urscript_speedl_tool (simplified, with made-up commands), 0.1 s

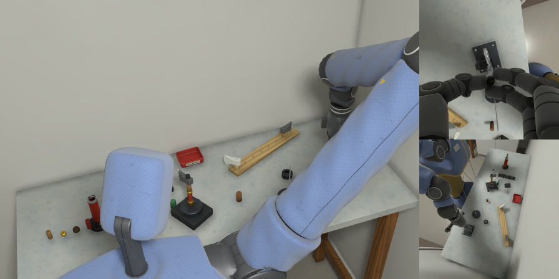R 325 1060 1164, 0 100 -1, -4 -1 -100, 1, tips 0 -14 158, 15 15 161, -15 4 158. Base. Camera 1211, -4 64 77, 100 5 0

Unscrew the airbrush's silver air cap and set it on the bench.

speedl(in_tool([0.004, 0.013, 0.000, -0.02, 0.01, -1.79]), a=5)
rq_move(255)
set_thumb([0.000, 0.000, 0.000])
set_index([0.000, 0.000, 0.000])
set_middle([0.000, 0.000, 0.000])
set_base([0.000, 0.000, 0.00])
